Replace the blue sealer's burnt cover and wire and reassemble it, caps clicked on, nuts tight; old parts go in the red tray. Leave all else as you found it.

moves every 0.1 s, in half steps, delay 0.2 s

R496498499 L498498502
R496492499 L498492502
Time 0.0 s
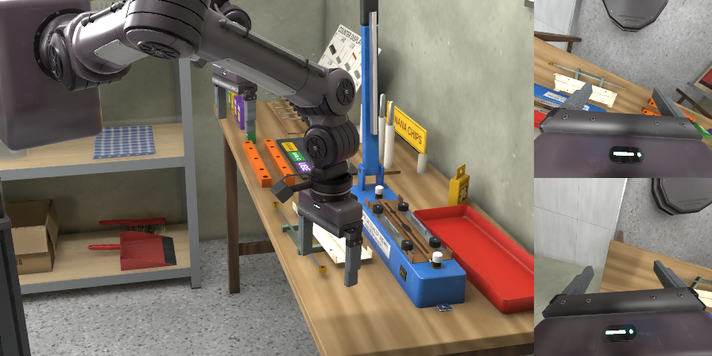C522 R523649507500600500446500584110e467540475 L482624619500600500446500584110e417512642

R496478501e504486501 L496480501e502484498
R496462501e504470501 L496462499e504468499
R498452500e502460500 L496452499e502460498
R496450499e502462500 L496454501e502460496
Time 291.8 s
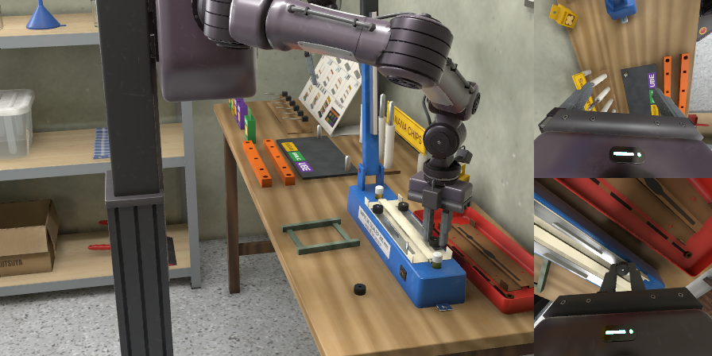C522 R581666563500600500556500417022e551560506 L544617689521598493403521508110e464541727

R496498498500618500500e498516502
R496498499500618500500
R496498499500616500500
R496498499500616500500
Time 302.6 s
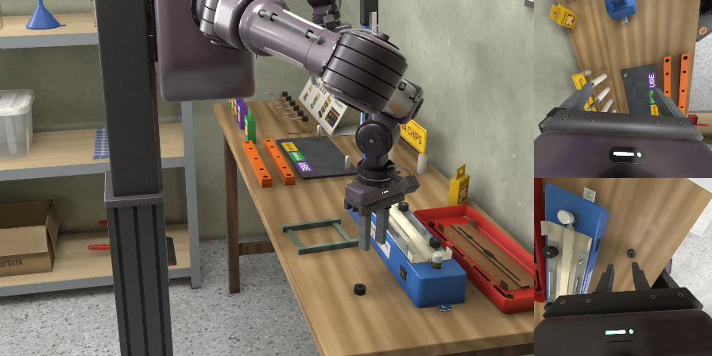C522 R545663547500600500432500427032e529562482 L544617689521598493403522508110e465541727

R498552500500450500500
R500536500500476500500
R498518500500490500500
hold
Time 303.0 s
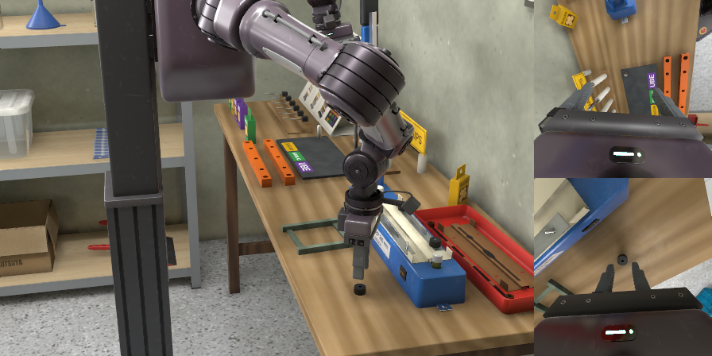C522 R543675546500600500473500404032e531566484 L544617689521598493403521508110e465541727

hold
hold
R500512498
R500524498500502500500
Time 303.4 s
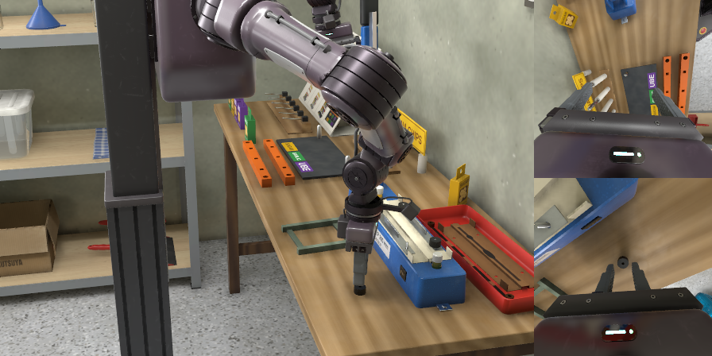C522 R543677546500600500475500403032e531566485 L544617689521598493403522508110e465541727

R498528500
R498526500
R498514500
R498504498500500498500
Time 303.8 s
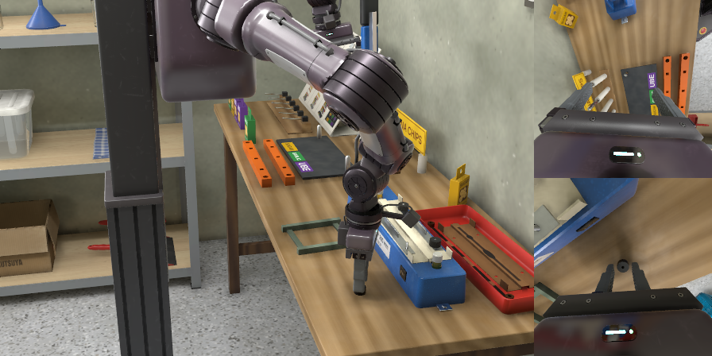C522 R543682546500600500474500403032e532569486 L544617689521598493403521508110e465541727

hold
R498498500500500500468
hold
hold
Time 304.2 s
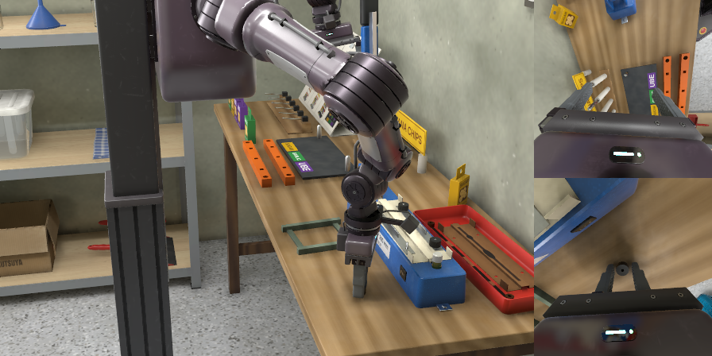C522 R543683546500600500474500403032e532569486 L544617689521598493403522508110e465541727

hold
hold
hold
hold
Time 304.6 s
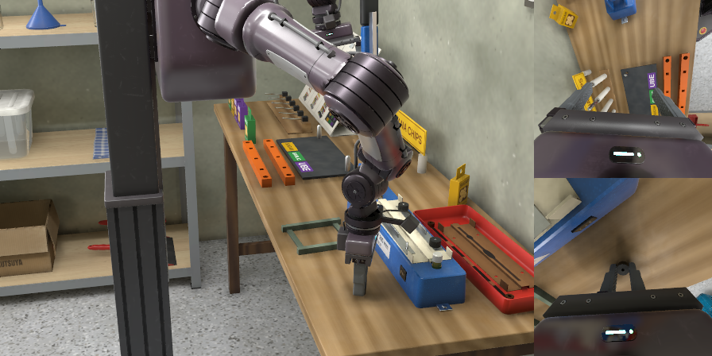C522 R543683546500600500474500403021e532569486 L544617689521598493403522508110e465541727

hold
R500480500502486500500
R500460500502468500500
R498448500500438500500
R498440500500412500500
R500436500500402500500e497466490
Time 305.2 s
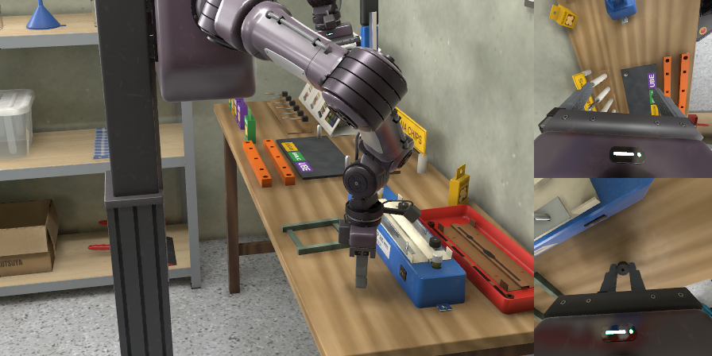C522 R543676546500600501501501400021e530566484 L544617689521598493403522508110e465541727

R504438502500398500500e502468496
R517446510500398500500e513474506
R532456518500398500500
R545472526500398500500
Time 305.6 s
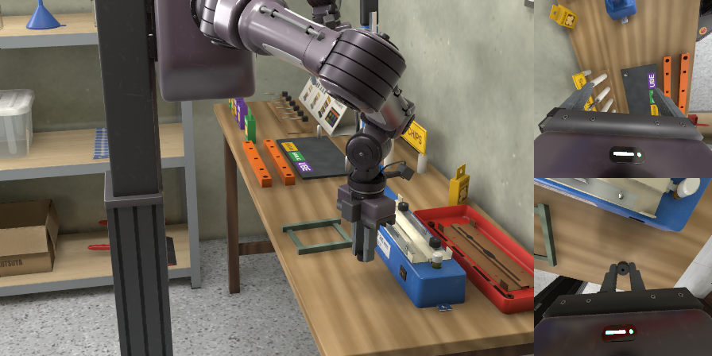C522 R545663548500600501570501429021e531559483 L544617689521598493403522508110e465541727

R551488529500400500500
R554496531500400500500
R554498531500398500500
R552500531500400498500e543486546
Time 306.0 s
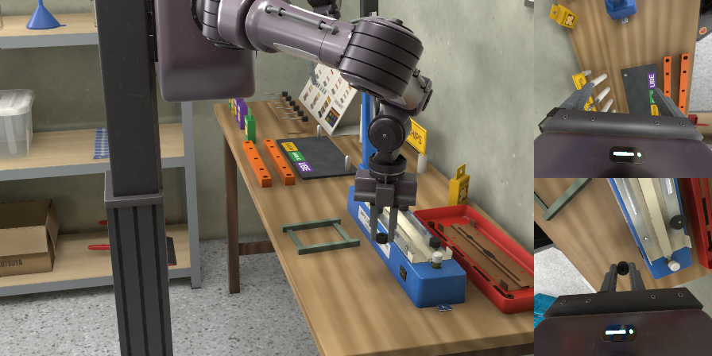C522 R558659555499600500600501509021e539557490 L544617689521598493403521508110e465541727

R547504528500410498500
R532512518500442498500
R513520508500476500500
R504514501
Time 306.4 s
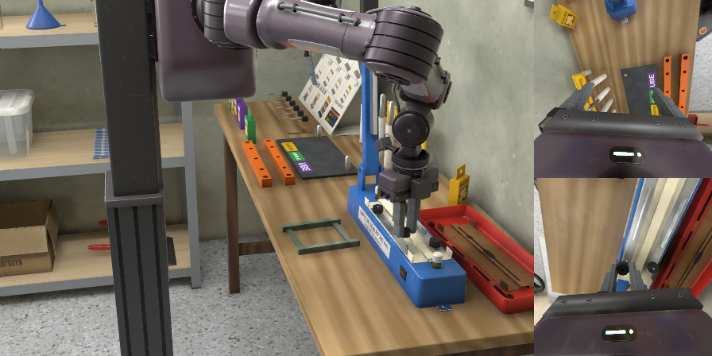C522 R566660560500600499581501558021e546555498 L544617689521598493403522508110e465541727

hold
hold
hold
R496500499
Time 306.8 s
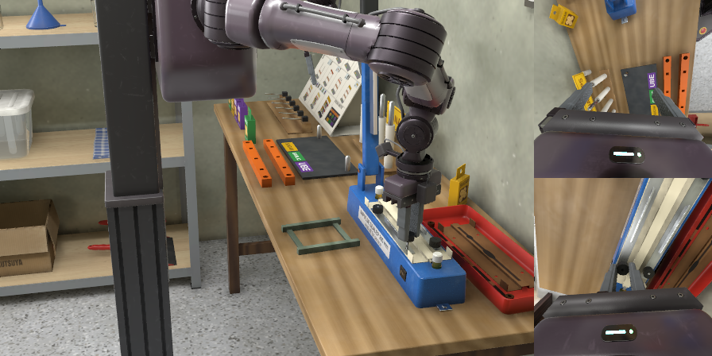C522 R567662560500600499580501560021e547556499 L544617689521598493403522508110e464541727

R496504499
R496510499
R498510498
R498510498502500498500
R498512498
